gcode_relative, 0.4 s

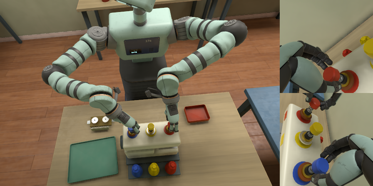R 566 -88 266, 0 -1 -100, 61 79 -1, 33, tips 13 17 104, 20 62 105, 6 63 105. L 566 79 267, 0 1 -100, -98 -20 0, 33, tips 12 -17 104, 20 -62 105, 6 -63 106. Base. Camera 817 -31 903, -55 -1 -83, 7 100 -6

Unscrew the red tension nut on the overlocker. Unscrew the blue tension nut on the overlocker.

T1 G91 G1 X-0.1 Y1.4 Z-0.1 A0.1 B0.3 C-48.1 S32.7
T1 M100 (middle) 0.0 -1.0 0.3
T2 G91 G1 X-0.5 Y1.2 Z0.1 A-0.2 B-0.1 C-48.1 S33.0
